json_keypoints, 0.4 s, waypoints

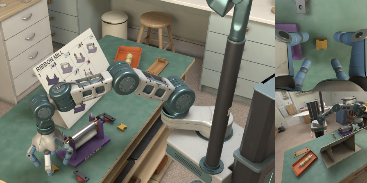R 346 595 49, 0 -1 -100, 59 81 -1, 81, tips 0 -50 158, 50 0 157, 0 50 157, -50 0 157. Base. Camera -579 1028 1090, 59 -55 -59, -67 -74 2
{"arm": {"points": [345.8, 596.1, 169.0, 316.0, 554.6, 49.3, 375.1, 636.3, 48.7], "thumb": [0.0, -49.9, 157.6], "index": [50.3, 0.0, 156.9], "middle": [0.0, 50.0, 157.3], "ring": [-50.2, 0.0, 157.1]}, "base": [0.0, 0.0, 0.000]}

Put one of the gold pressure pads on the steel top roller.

{"arm": {"points": [345.0, 595.6, 163.0, 317.5, 557.8, 43.0, 373.6, 633.2, 43.1], "thumb": [0.0, -43.4, 157.6], "index": [44.9, 0.0, 156.9], "middle": [0.0, 43.5, 157.3], "ring": [-43.7, 0.0, 157.1]}, "base": [0.1, 0.0, 0.000]}
